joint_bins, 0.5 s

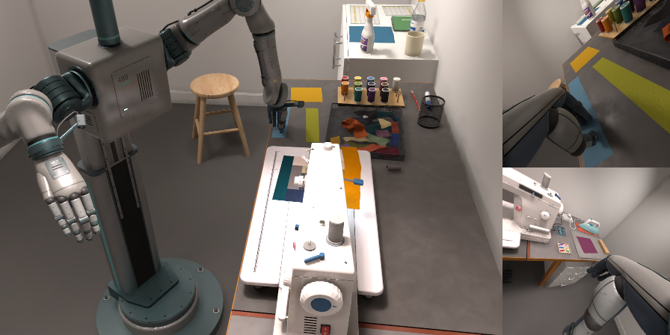R joints 149 101 61 120 -71 -109 68, 450 -419 1084, 0 0 -100, 97 -26 0, 93, tips 15 -10 122, 21 103 119, 4 105 123, -13 105 119, -28 101 98. L joints 133 21 -27 121 -68 -36 172, 284 495 780, 0 -1 -100, 53 -85 1, 17, tips 15 -30 122, 21 -62 122, 4 -63 123, -12 -64 119, -27 -65 108. Torso joints 786. Camera 1177 -759 1709, -52 62 -58, 78 62 -4

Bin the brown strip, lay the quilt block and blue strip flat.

128 128 128 128 128 128 129 255 128 128 128 128 128 128 128 128 128 128 128 128 128 128 128 128 128 128 128 128 129 127 0 128 125 128 128 128 128 128 134 127 128 135 128 128 135 127 128
